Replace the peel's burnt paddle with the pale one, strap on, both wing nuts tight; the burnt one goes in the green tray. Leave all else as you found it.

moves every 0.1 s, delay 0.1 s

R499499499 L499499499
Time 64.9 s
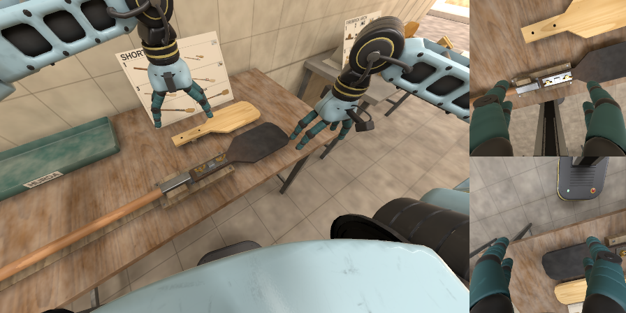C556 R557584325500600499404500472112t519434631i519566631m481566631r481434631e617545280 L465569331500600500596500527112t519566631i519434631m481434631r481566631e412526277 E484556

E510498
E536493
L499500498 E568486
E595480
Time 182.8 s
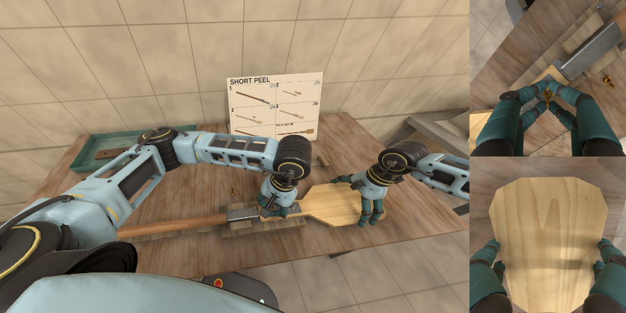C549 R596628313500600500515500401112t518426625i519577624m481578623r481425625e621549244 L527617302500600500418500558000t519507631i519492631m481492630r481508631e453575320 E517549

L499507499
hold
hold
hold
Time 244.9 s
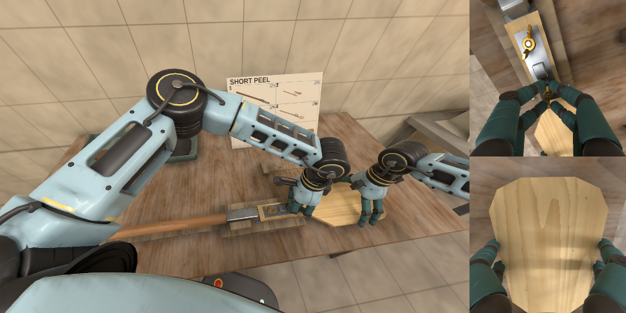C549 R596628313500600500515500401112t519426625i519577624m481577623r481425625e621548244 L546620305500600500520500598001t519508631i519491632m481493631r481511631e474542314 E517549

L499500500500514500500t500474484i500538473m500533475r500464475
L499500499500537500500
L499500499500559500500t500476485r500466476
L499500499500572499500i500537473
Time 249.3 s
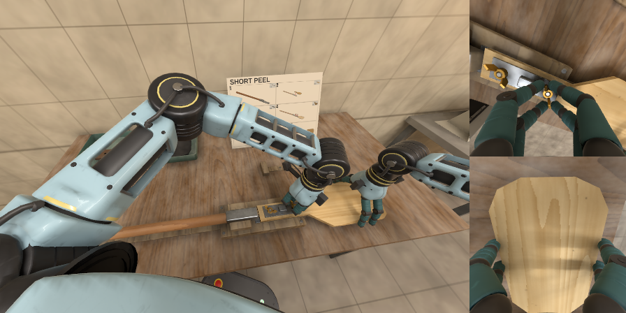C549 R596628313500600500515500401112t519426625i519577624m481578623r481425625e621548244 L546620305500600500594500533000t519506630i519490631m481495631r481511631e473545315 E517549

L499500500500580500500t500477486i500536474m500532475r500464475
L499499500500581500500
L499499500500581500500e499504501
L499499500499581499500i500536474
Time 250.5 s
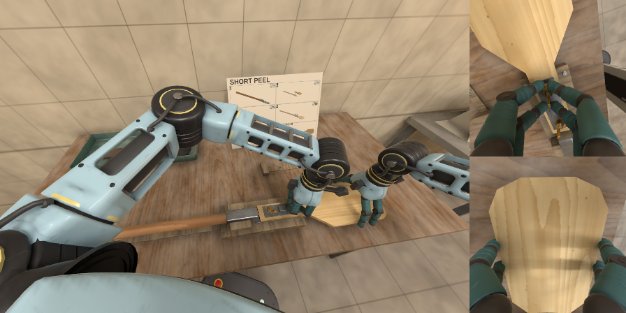C549 R596628312500600500515500401112t519426625i519577624m481577623r481425625e621548244 L546618305500600500484500401005t519508630i519487632m481492630r481513631e472548316 E517549

L499493500500435500500t500506501i500497500r500502500
L499497499500425500500i500499500
L499499499500422500500e501492498
L499500499500420500500i500501500
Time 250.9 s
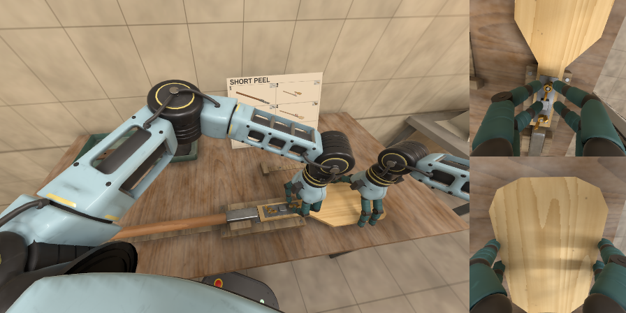C549 R596628313500600500515500401112t519426625i519577624m481578623r481425625e621548244 L546616305500600500551500414016t519515631i519483631m481484630r481516631e472546316 E517549

L499500500500420500500t500501500
L499500500500419500500m500500501
L499499500500419500500e503488496
L499499499500419500500
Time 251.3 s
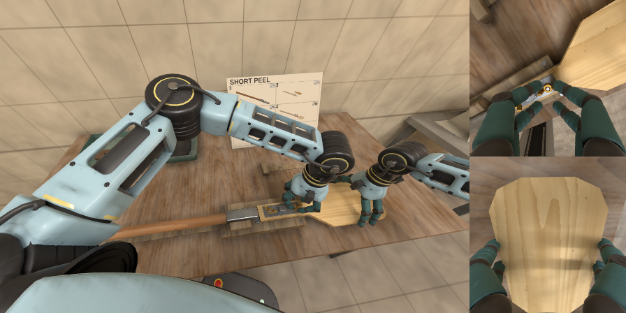C549 R596628313500600500515500401112t519426625i519577624m481578623r481425625e621548244 L546616305500600500599500486016t519516631i519484631m481484631r481516631e472543315 E517549

L499499499500420500500
L499500499500420501500
L499500499500420501500
L499500500500419501500
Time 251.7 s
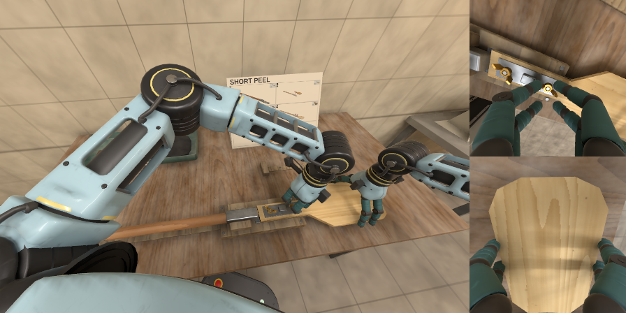C549 R596628313500600500515500401112t519426625i519577624m481578623r481425625e621548244 L546616305500600500573500568016t519516631i519484631m481484631r481516631e473539314 E517549

L499504500500434500500t500496500i500505500m500506500r500495500
L499513500500461500500
L498516500500485500500t500496500i500505500m500506500r500495500
L499513499t500496500i500505500m500506500r500495500
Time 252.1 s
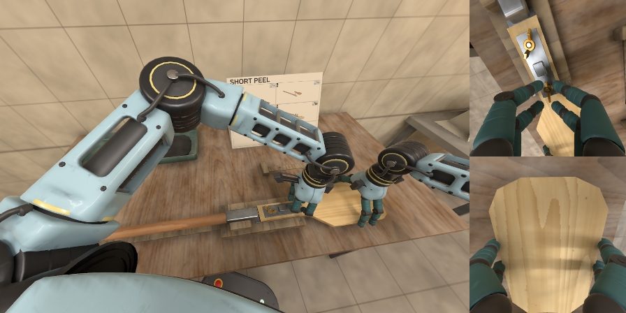C549 R596628313500600500515500401112t519426625i519577624m481577623r481425625e620548244 L546618305500600500516500599009t519513631i519488631m481488631r481512631e474538313 E517549

Lt500496500i500501500m500506500r500499500
L499502499t500496501i500499500m500505500r500500499
Lt500496501i500499500r500501500
Lt500495500m500501500
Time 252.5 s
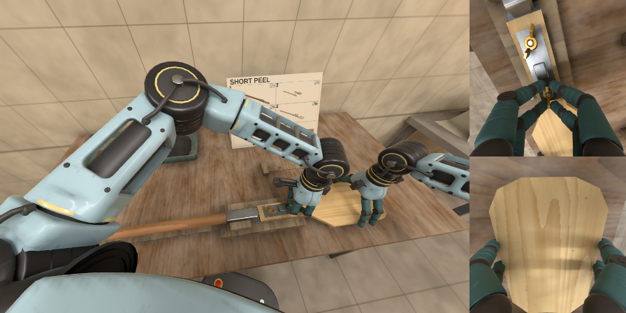C549 R596628313500600500515500401112t519426625i519577624m481577623r481425625e621548244 L546620305500600500516500599004t519508631i519489631m481494632r481512631e475539313 E517549

Lt500492495i500515493m500515492r500484493
Lt500483489i500528484m500528481r500471484
L499500500500504500500t500478484i500536474m500536471r500463474
L499499500500523500500t500479486i500535476m500535473r500464475
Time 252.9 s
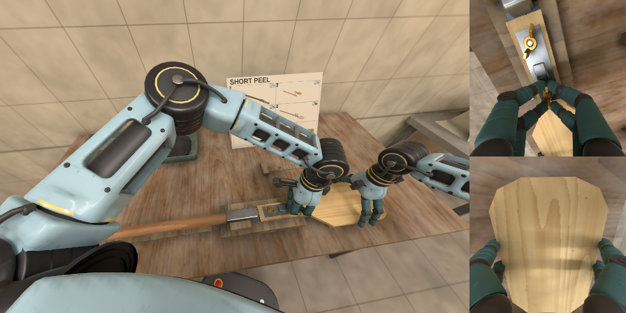C549 R596628313500600500515500401112t519426625i519577624m481578623r481425625e621548244 L546621305500600500516500599000t519505630i519491630m481496631r481510631e475539313 E517549

L499499500500546500500
L499498500500564500500
L499498500500572500500
L499498500500575499500
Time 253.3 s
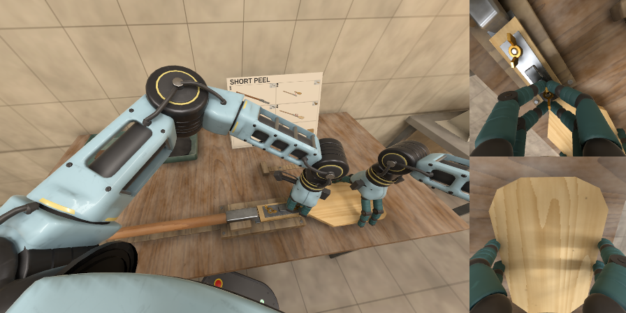C549 R596628313500600500515500401112t519426625i519577624m481578623r481425625e621548244 L546621305500600500561501579000t519505629i519491630m481496630r481510631e474542314 E517549

L499498499500576499500
L499498499500577499500
L499498499500577500500
L500498499501577499500e500505501
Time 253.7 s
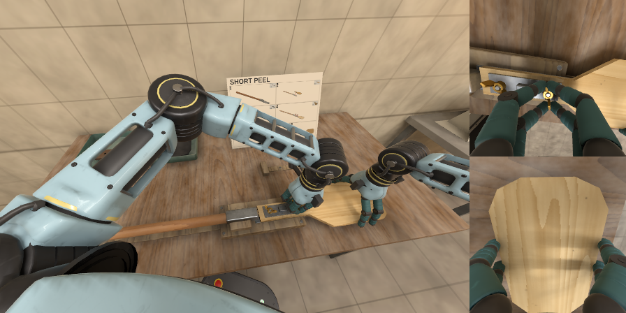C549 R596628312500600500515500401112t519426625i519577624m481578623r481425625e621548244 L546621305500600499600500497000t519505629i519492630m481496630r481510631e473545315 E517549

L499498499500577499500
L499498499500577499500
L499498499500576500500
L499498499500576500500
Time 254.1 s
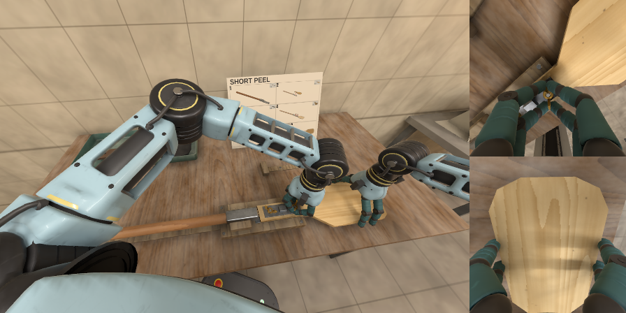C549 R596628312500600500515500401112t519426625i519577624m481578623r481425625e621548244 L546621305500600500563500423000t519505629i519491630m481496630r481510631e473547316 E517549

L499498499500575499500
L499498499500570499500
L499498499500563499500
L499498499500558500500
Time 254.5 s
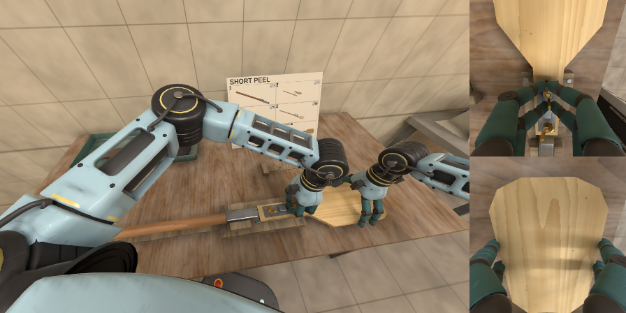C549 R596628312500600500515500401112t519426625i519577624m481578623r481425625e620548244 L546621305500600500498500400000t519505629i519491630m481496630r481510631e472549316 E517549

L499498499500553500500t499481488i500534475r500464474
L499498499500538500500
L498498499500522500500
Li500535475m500532475
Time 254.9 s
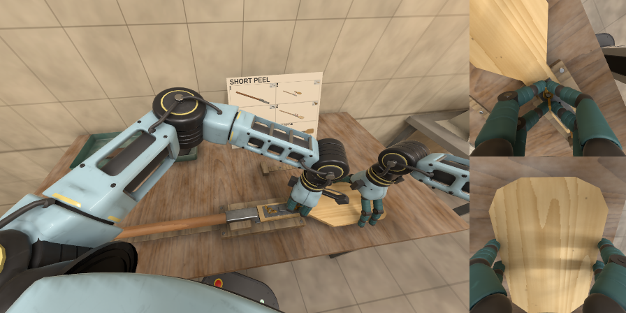C549 R596628312500600500515500401112t519426625i519577624m481578623r481425625e620548244 L546621305500600500447500415000t518504629i519491631m481498630r481511631e472550316 E517549

Ri501460510m501456510r501528508
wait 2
Rt499516506i500480508m500478508r500514505 Lt500491495i500520489m500518489r500479489
Rt500499500i500499500m500499500r500499500 L498496499t500501500i500501500m500501500r500501500
R499500499t500498499i500502499m500502499r500497499 L498491499t500502500i500498500m500498500r500502500
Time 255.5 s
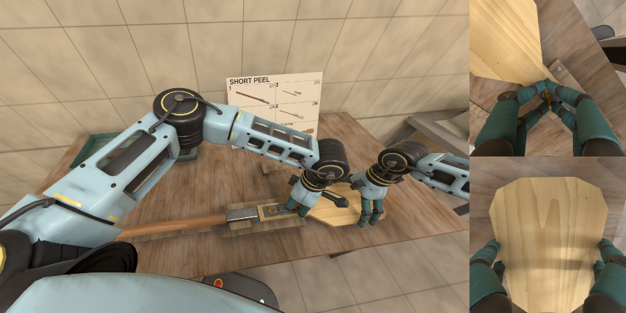C549 R596623311500600500514500401112t518425625i519578623m481578623r481425624e621543243 L547616304499600500444500417000t518504629i519490631m481497630r481511631e473545316 E517549

R499499499t500496498i500504498m500504498r500495498 L498485499t500501500i500500499m500500499r500501500
R499497499t500492496i500507496m500507496r500492496 L498479499t500502500i500499499m500498499r500502500
R499493499t500490495i500508496m500508496r500492496 L498474499t500504500i500497499m500495499r500503499
R499483499i500505497m500505497r500493496 L498469497t500518501i500484500m500479500r500515499
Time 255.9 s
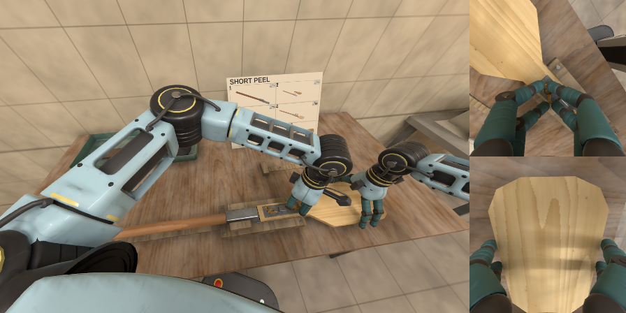C549 R596628312500600500515500401112t518418621i519584620m481584620r481418621e620548244 L546616305500600500444500417003t518507629i519488631m481495630r481514631e471547316 E517549

R500473500 L497465494t500530502i500473501m500468501r500526500e497481498
R503463500t500499499 L493465485t500537502i500465500m500461501r500535500
R508457501 L490467477t500539500i500461500m500459500r500539500
R511454501r500499499 L486470469t500528500i500472500m500470500r500527500
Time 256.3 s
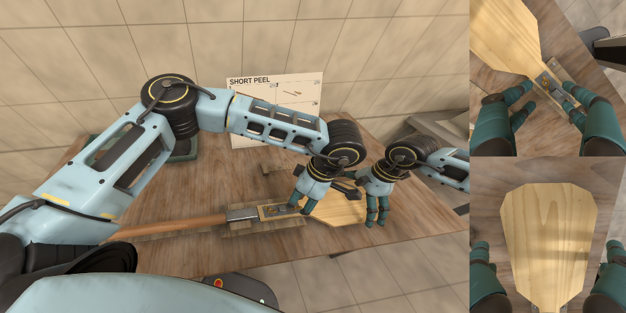C549 R597615311500600500514500401112t518412618i519587618m481587618r481413619e621541240 L546601301500600500443500418067t518541632i519459632m481461632r481542632e471536315 E517549

R513453501 L485472465i500481499m500479499r500518499
R514453501 L484474463t500508499
R513456501 L484475463
R509467501 L487482473
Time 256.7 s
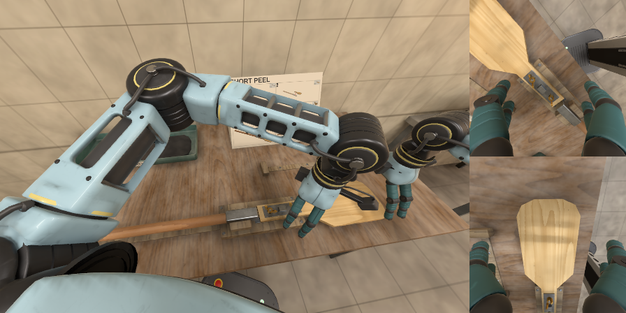C549 R601605313500600500515500401112t518412618i519587618m481587618r481413618e621542239 L541596291500600501444501417112t518564631i519434631m481435631r481566631e468536315 E517549

hold
hold
R500498500 L498499498
hold
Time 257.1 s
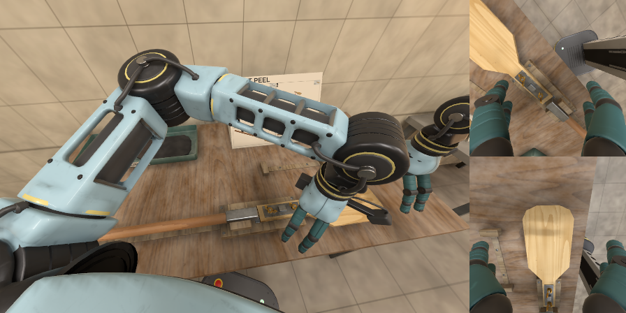C549 R603599314500600500515500401112t518412618i519587618m481587618r481413618e621541239 L539593286500600500444500417112t518566631i519433631m481434631r481567631e468535315 E517549

hold
hold
hold
L498500499
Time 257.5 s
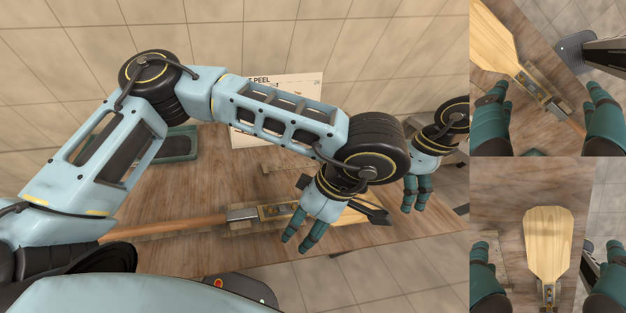C549 R603599314500600500515500401112t518412618i519587618m481587618r481413618e621541239 L539593286500600500444500417112t518566631i519433631m481434631r481567631e468535315 E517549

hold
hold
hold
hold
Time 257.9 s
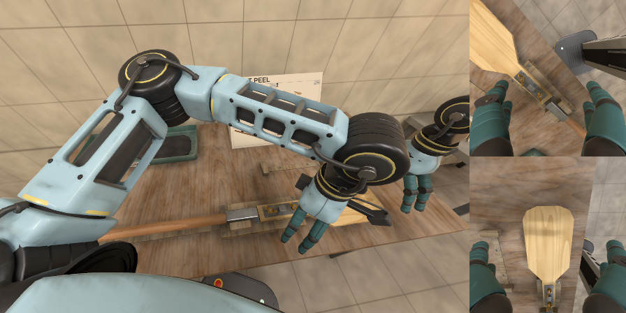C549 R603599314500600500515500401112t518412618i519587618m481587618r481413618e621541239 L539593286500600500444500417112t518566631i519433631m481434631r481567631e468535315 E517549

done
